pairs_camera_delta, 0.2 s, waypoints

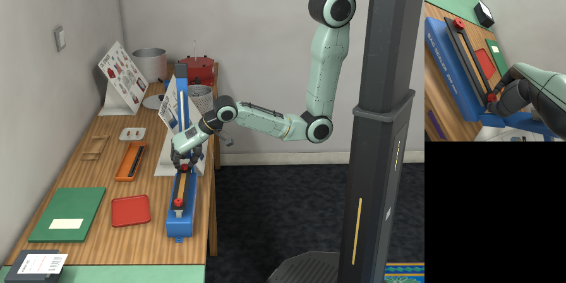R -97 81 1639, -13 67 73, -94 15 -31, 11, tips 19 35 149, 21 77 151, 8 52 89, -14 49 80. Base. Camera 941, -4 -89 -46

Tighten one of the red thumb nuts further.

position x=+0 y=+1 z=+1 rotation rx=+0.0 ry=-0.1 rz=+0.0 grip=-11 thumb thumb_x=+1 thumb_y=+7 thumb_z=-2 index index_x=+1 index_y=-9 index_z=-2 middle middle_x=+0 middle_y=+0 middle_z=-3 ring ring_x=+0 ring_y=+0 ring_z=-2 | base forward=+0 left=+0 turn_left=+0.0
